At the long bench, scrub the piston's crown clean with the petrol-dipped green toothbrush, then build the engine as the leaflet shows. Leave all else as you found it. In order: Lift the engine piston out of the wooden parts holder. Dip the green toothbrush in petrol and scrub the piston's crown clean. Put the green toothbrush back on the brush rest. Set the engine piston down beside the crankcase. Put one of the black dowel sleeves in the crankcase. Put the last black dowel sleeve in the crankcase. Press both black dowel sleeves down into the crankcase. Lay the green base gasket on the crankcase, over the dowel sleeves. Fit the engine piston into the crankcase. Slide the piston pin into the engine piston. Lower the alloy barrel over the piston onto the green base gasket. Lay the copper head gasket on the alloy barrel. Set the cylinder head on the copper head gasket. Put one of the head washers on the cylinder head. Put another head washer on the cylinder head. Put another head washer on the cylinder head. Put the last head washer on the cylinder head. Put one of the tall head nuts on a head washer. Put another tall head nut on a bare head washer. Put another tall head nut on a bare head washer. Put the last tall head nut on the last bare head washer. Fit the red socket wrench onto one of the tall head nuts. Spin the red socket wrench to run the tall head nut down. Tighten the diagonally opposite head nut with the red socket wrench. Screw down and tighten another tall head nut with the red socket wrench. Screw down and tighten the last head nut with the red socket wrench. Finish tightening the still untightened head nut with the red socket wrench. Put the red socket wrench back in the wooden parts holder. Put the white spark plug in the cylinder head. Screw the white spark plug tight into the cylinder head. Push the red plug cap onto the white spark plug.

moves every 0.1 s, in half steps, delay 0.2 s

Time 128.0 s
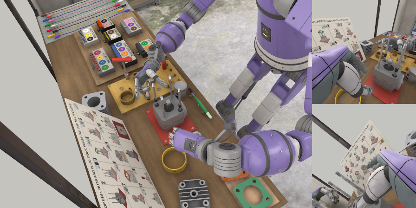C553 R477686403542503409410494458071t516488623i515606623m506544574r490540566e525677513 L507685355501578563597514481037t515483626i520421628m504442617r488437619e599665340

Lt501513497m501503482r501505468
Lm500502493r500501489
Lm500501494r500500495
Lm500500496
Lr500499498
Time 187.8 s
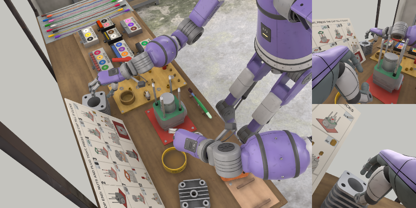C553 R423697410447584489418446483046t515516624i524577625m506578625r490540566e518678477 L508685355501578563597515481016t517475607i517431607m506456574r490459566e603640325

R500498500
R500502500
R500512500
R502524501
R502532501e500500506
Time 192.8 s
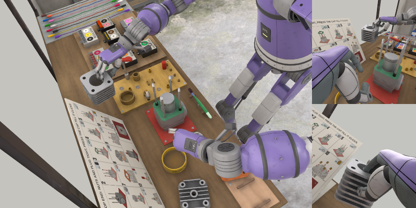C553 R435675417462584463439446441019t515530623i523565625m508565625r490543556e504656516 L507685355501578563597515481016t517475607i517431607m506456574r490459566e603640325

R543440507497462501500
R543442505497462501500
R545444501497462501500
R546448499496462500500m497481490
R550450495496462500500
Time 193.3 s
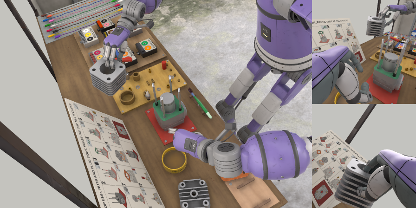C553 R447661418477584452464446424019t515530623i523565625m508565625r490543556e500637527 L507685355501578563597515481016t517475607i517431607m506456574r490459566e603640325

R552452489496462500500
R556456484496460500500
R557462482496460500500m501483491
R558468481497462501500
R557474476498462499500
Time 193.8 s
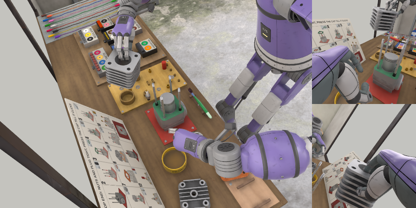C553 R462650415496584446493446416020t516530623i522565625m504564625r490543556e498636525 L507685355501578563597515481016t517475607i517431607m506456574r490459566e603640325

R559480472496462498500
R560484471496462500500e483512458
R559496468497462501500e482514454
R554502468498464499500t503534485i499484494m498482491e484516450
R540510476496470498500e490518457
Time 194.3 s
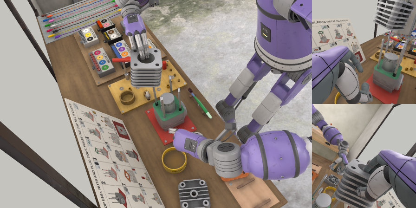C553 R479646408514584447523446419019t516530623i522565625m507565625r490543556e494639515 L507684355501578563597515481016t517475607i517431607m506456574r490459566e603640325

R523510486496480498500e494514472
R511508494498490499500e498508484
Re500502496
hold
R499496502496500498500
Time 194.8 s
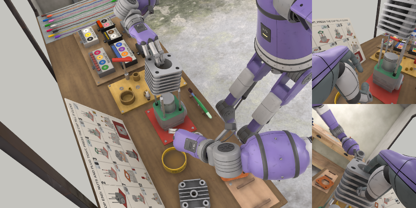C553 R487649404525584451538445426019t515530623i523565625m506565625r490543556e492642508 L507684355501578563597515481016t517475607i517431607m506456574r490459566e603640325

hold
hold
R499500497503496497500
R497504497509492495500
R495506496511490494500
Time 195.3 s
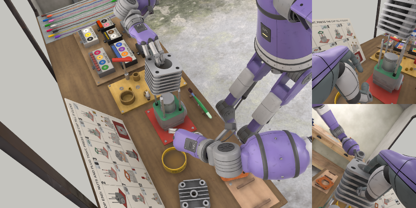C553 R487649404525584451538445426019t515530623i523565625m506565625r490543556e492642507 L507685355501578563597515481016t517475607i517431607m506456574r490459566e603640325

R495504496509490495500
R496500498505494498500
hold
R499494502498500499500
hold
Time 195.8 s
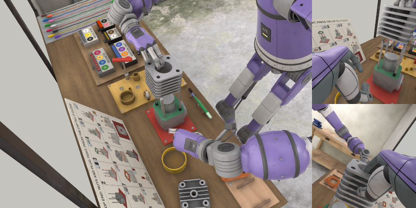C553 R486651403531587461542451424019t515530623i523565625m506565625r490543556e490640501 L507685355501578563597515481016t517475607i517431607m506456574r490459566e603640325

R501496503499500497500
R502498501501498492500
R500502500504496484500
R498504499505496483500
R500506500504496486500t502534485i499485495m499482490
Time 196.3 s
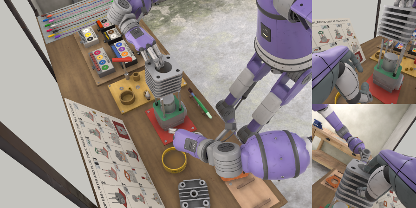C553 R486652403535586463541450424019t515530623i523565625m506565625r490543556e489641500 L508685355501578563597515481016t517475607i517431607m506456574r490459566e603640325

R499514502501498492500
R502524501
R500538500
R500546500e507516503
R499554502
